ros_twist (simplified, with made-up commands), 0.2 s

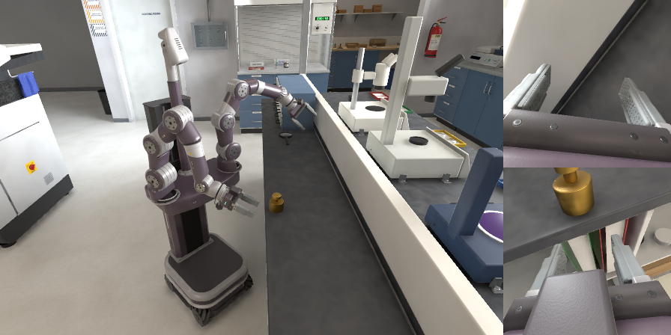R 437 1 858, 79 47 -39, 52 -86 1, 64. L 226 635 1014, 52 50 -69, -15 -74 -65, 94. Camera 1099 -621 1536, -64 60 -48, 69 72 -2

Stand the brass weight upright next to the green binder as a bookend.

right_twist: {linear: {x: 0.022, y: 0.029, z: 0.218}, angular: {x: -0.12, y: 0.25, z: -0.15}}
right_gripper: {position: 0.064}
left_twist: {linear: {x: 0.000, y: 0.000, z: 0.000}, angular: {x: 0.00, y: 0.00, z: 0.00}}
left_gripper: {position: 0.094}
